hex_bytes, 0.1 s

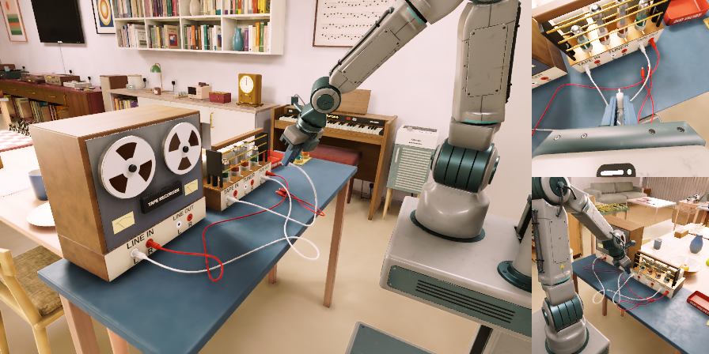R 73 286 822, -33 87 36, 74 0 68, 11. Base. Camera 1264, 1 38 92, 100 -3 0

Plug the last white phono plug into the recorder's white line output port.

7F76DF79C83A8177ACFF4800800800
